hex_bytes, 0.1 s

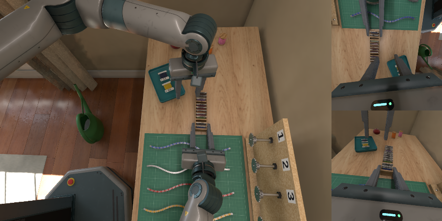R 80 688 192, 6 50 86, 100 0 -7, 43. L 34 612 294, -6 99 -9, -99 -7 -12, 57. Camera 710, -7 93 35, 100 7 0

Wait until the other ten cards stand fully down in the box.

800800800800800800BD98367BC8087FB8CC860882
